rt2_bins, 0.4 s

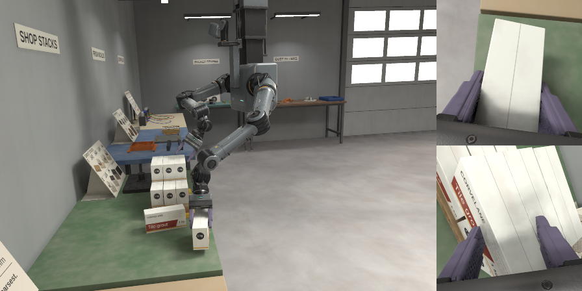R 473 128 245, 67 13 -73, 71 -38 59, 65. L 539 644 90, 22 61 -76, 94 -34 0, 62. Base. Camera 875 1823 688, -33 -92 -22, -94 34 -4

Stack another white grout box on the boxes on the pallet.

0 140 104 166 137 135 122 37 132 101 195 128 128 102 121 128 128 128
